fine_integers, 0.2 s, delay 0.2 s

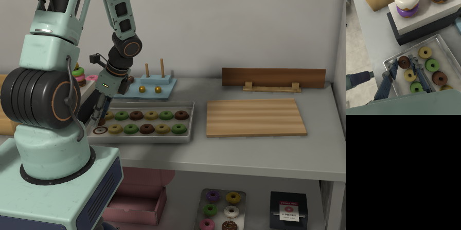R 448 125 53, 3 47 -88, 100 -7 0, 38. Camera -559 -437 664, 83 27 -49, 26 -96 -8
44848,12469,5348,-20164,-18869,-4973,3763

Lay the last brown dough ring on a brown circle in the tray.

44852,12396,3843,-20177,-18855,-4974,3699
